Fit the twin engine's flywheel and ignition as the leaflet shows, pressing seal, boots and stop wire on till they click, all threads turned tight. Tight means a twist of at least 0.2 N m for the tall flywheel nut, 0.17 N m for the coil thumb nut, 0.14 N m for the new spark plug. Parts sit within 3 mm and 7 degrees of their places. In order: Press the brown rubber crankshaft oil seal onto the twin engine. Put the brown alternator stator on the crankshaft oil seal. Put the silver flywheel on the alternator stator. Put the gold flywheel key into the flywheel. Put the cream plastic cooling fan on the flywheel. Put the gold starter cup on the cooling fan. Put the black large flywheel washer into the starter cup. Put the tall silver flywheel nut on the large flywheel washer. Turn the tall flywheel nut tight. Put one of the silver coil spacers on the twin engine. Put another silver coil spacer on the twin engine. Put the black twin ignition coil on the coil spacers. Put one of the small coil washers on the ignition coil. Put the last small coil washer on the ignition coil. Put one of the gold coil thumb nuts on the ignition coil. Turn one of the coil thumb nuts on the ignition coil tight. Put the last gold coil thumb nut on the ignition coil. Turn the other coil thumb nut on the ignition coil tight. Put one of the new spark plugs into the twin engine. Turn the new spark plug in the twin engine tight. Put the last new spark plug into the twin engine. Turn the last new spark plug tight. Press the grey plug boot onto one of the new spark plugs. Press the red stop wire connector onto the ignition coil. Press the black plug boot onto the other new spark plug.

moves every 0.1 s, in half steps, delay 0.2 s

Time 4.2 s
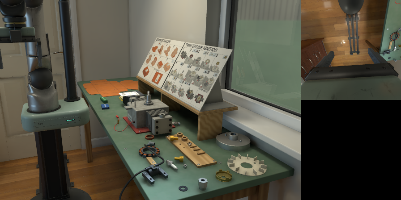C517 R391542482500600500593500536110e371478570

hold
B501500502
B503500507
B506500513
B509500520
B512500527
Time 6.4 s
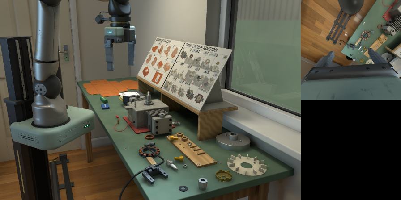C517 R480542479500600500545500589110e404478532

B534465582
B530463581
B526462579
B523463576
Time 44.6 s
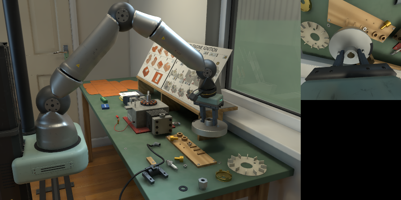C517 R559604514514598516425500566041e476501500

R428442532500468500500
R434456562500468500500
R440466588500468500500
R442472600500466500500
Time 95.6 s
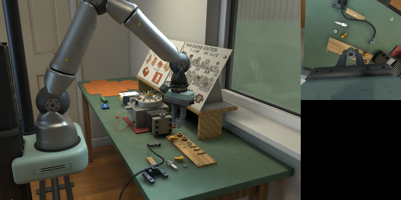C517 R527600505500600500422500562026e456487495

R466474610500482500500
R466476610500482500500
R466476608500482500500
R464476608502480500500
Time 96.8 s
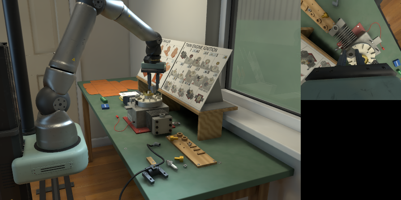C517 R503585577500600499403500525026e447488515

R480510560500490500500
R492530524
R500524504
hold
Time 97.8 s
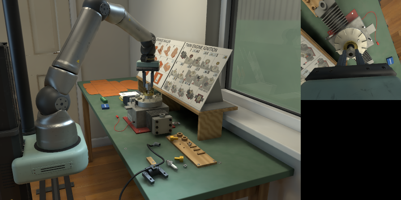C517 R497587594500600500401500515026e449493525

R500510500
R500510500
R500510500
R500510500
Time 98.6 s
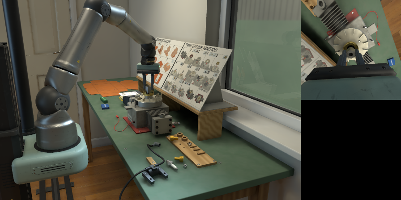C517 R497590593500600500401500515026e450494526

R500506500500544500500
R502506500500588500500
R502506500500604500500
R502506500500606500500
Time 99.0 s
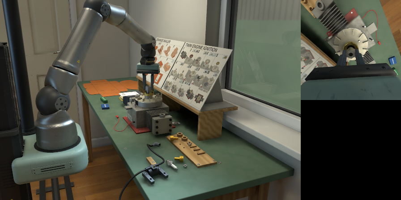C517 R497590593500600500404500527026e449494527

R502506500500606500500
R502506500500604500500
R502506500500604498500
R502506500500606498500
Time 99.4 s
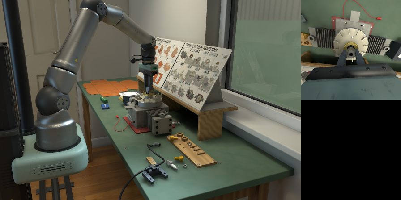C517 R497590593500600500451500587026e445494530

R502506500500606500500
R502506498500606500500
R502506498500606500500e476506524
R502506498500606500500
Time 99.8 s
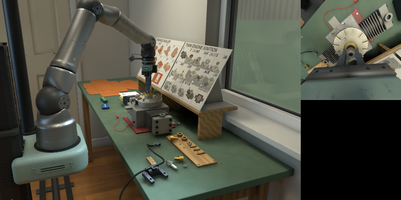C517 R497590593500600500527500596026e441495533

R500506498498604500500
R500506498498604500500
R500506498500606500500
R500506498500606500500
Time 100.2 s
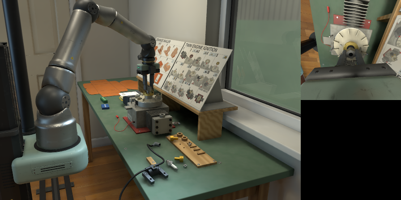C517 R497590593500600500588500548026e436496537

R500506498498606500500
R500506498498598500500
R500506498500562500500
hold
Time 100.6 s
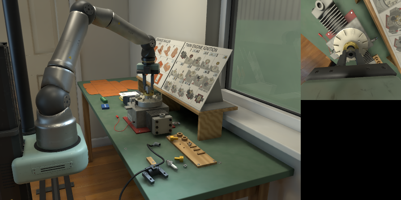C517 R498590593500600500596500471026e432498541

hold
hold
R500500500
hold
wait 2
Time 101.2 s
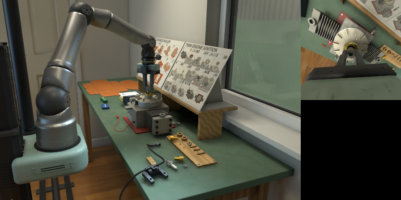C517 R498590593500600500585500447026e430498542

R500504500500452500514
R500506498500402500500
R502506498500386500500
R500500500500386500500
R500500502500384500500
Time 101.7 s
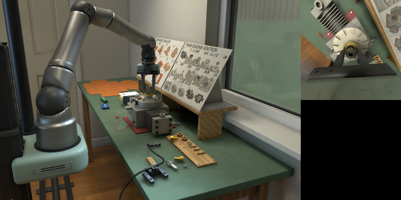C517 R498591593500600500600500491040e433497541

R500498502500384500500
R500500500500384500500
R500500500500384500500
R500500500500384500500
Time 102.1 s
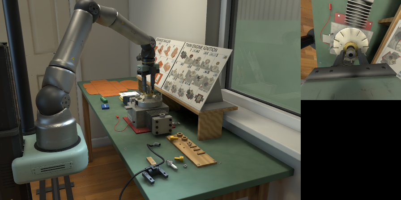C517 R498591593500600500570500571040e438495536

R500500500500384500500
R500500500500386500500
R500500500500386500500
R500500500500384500500
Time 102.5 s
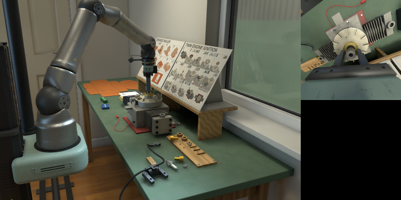C517 R498591593500600500489500599040e443494532

R500500500500384500500
R500500500500384500500
R500500500500386500500
R500500500500386500500e516502490
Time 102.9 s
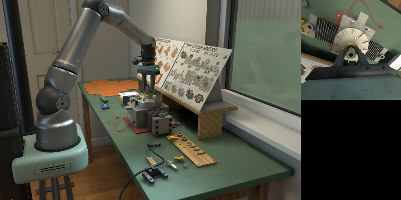C517 R498591593500600501416500555040e448494528

R500500500500384500500
R498502502500384500500
R500502500500384500500
R500500500500384500500
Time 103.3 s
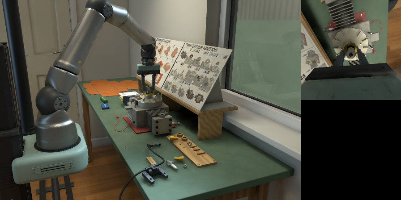C517 R497591594500600501404500471040e452494525

R500498500500386498500
R500500500500386498500
R500500500500384500500
R502500500500384502500
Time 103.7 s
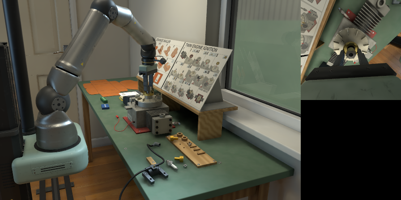C517 R497591594500600500462500408040e457495522

R500500500500384500500
R500500500500384500500
R500502500500394500500
R502502500500434500500
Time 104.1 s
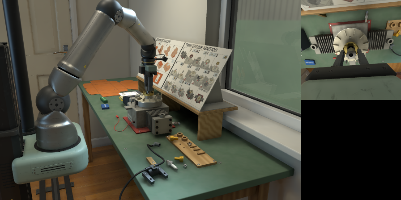C517 R497591594500600500548500412040e462497518

hold
hold
R500500500500500500500
hold
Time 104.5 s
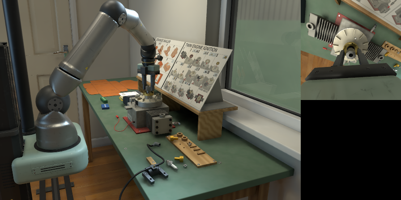C517 R498591594500600499578500438040e466499516

R498500500500508500460
R498500500500546500500
R500500500500586500500
R500500500500604500500
R498500500500608500500
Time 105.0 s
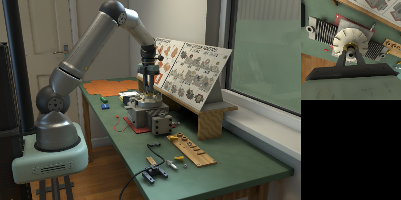C517 R498591594500600500569500427027e465498516

R498500502500608500500
R498500502500608500500
R498500502500608500500
R498500502500608500500
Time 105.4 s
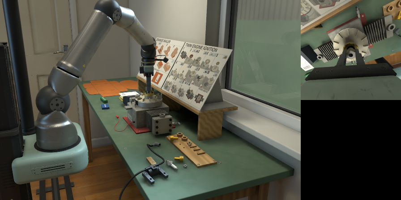C517 R498591593500600500495500400026e460496520

R500500502500608500500
R500500502500608500500e472494520
R500500502500608500500
R500500502500606500500
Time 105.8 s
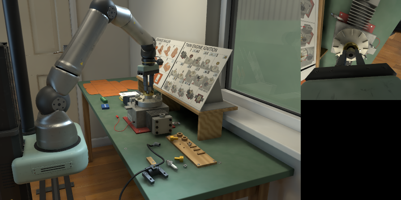C517 R498591593500600500423500436026e455495523

R500500502500608500500
R500500502500608500500
R500500502500608500500
R500500502500608500500
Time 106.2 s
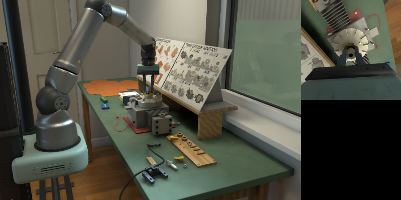C517 R497591593500600500401500513026e450494526

R500500502500608500500
R500500502500606500500
R500500502500606500500
R502500502500608500500
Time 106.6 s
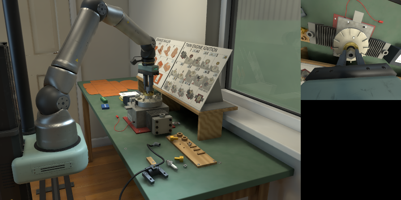C517 R497591593500600500443500582026e446494530

R502500502500608500500
R502500502500608500500
R500500502500608500500
R500500502500608500500
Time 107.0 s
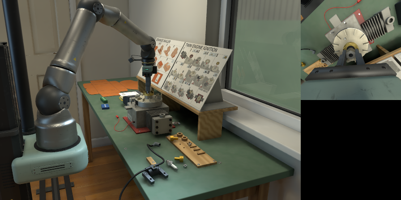C517 R497591593500600500520500598026e442495533

R500500500500608500500
R500500500500608500500
R500500500500608500500e476512524
R500500500500608500500
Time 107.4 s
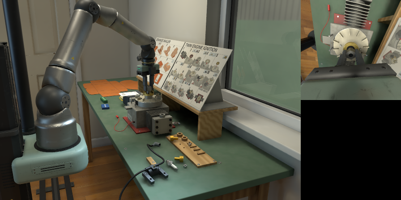C517 R497591594500600500586500551026e437496537

R500500500500608500500
R500500500500600500500
R500500500500562500500
hold
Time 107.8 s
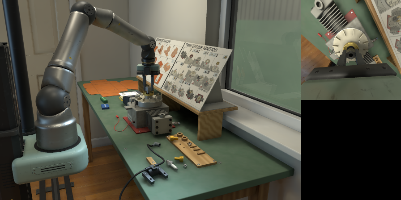C517 R498591594500600500596500472026e432498541

hold
R500500500500500500500
hold
R500500500500492500514
R500500500500452500500
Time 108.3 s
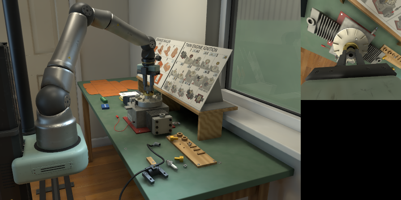C517 R498591594500600500585500447026e431499543

R500500500500408500500
R500500500500388500500
R500498500500384500500
R500500500500384500500
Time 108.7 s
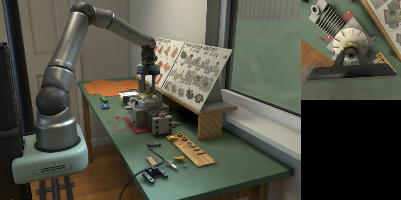C517 R498592594500600499598500480040e433498541

R500500500500384500500
R500500500500384500500
R500500500500386500500
R500500500500386500500
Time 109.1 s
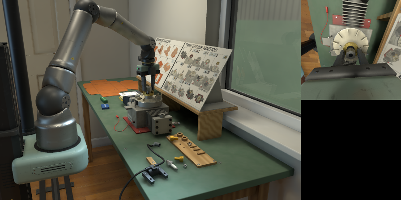C517 R497591594501600500577500563040e438496536

R500500500500384500500
R500500500498384500500
R500500500498384500500
R500500500500384502500
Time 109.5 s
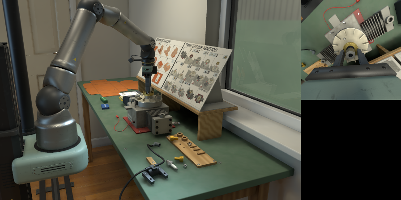C517 R497591594501600500500500600040e443495532

R500500500500386502500
R500500500500386500500e516498488
R500500500500384500500
R500500500500384500500
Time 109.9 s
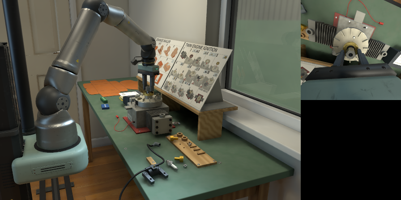C517 R497591594500600500423500564040e448494528

R500500500500384500500
R500500500500384500500
R500500500500386500500
R500500500500386500500
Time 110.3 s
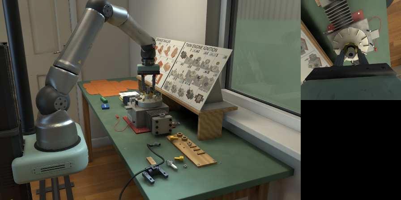C517 R497591594500600500402500481040e452494525

R500500500500384500500
R500500500500384500500
R500500500500384500500
R500500500500384500500
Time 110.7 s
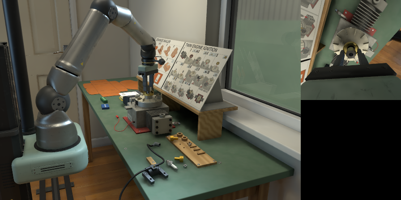C517 R497591594500600500452500412040e457495522

R500500500500386500500
R500500500500386502500e520508486
R500500498500392502500
R500500500500434500500
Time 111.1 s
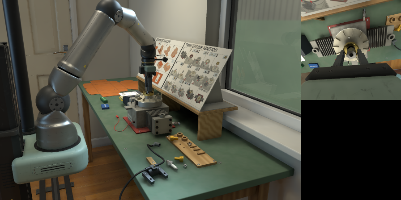C517 R497591594500600500538500407040e463497518

R500500500500478500500
hold
hold
R500500500500546500460
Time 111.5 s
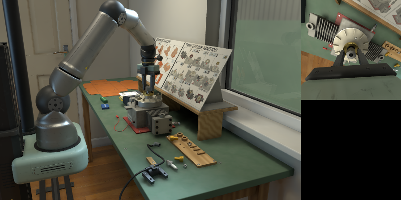C517 R497591594500600499579500438040e466498516

R500500500500592500500
R500500500500606500500
R500500500500608500500
R500500500500608498500
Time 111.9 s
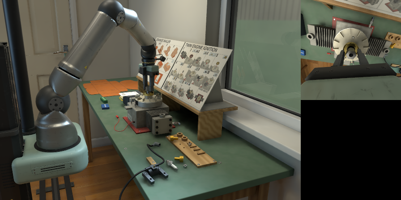C517 R497591594499600500553500415040e464498518

R498500502500608498500
R498500502500608500500
R498500502500608500500
R498500502500608500500
